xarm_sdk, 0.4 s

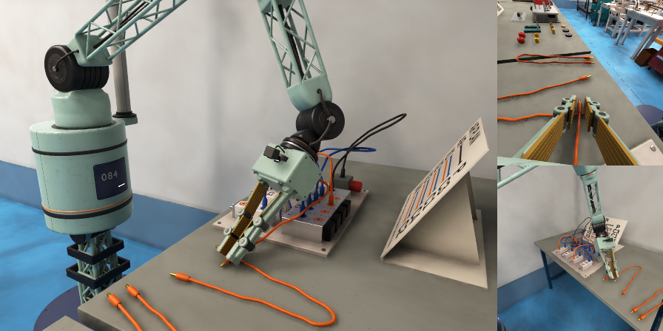R 724 -182 833, -29 -64 -71, -91 41 0, 22. Base. Camera 1077 -735 1208, -48 83 -29, 87 50 0
arm.set_servo_cartesian([724.2, -182.3, 833.3, -179.7, -44.6, -114.5])
arm.set_gripper_position(106)
base.move(0.0, 0.0, 0.0)

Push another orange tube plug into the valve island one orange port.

arm.set_servo_cartesian([725.4, -178.2, 834.3, -179.7, -44.6, -114.5])
arm.set_gripper_position(129)
base.move(0.1, -0.1, 0.0)
